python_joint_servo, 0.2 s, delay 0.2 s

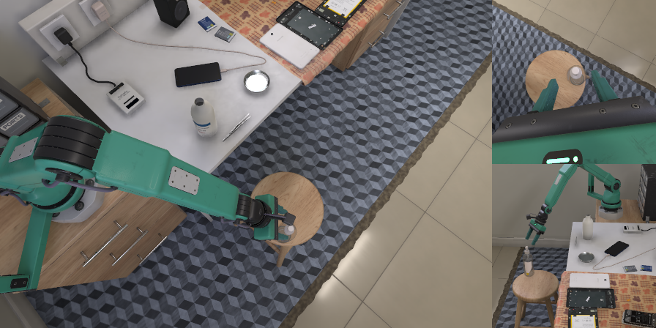R joints 10 48 98 1 173, 600 -110 701, 55 -10 -83, -7 -99 7, 62. Camera 499 -201 1477, 0 34 -94, 100 -4 -1
arm.servo_j([0.181, 0.832, 1.707, 0.013, 3.011])
arm.gripper.move(0.062)

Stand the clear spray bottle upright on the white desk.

arm.servo_j([0.187, 0.870, 1.685, -0.008, 3.009])
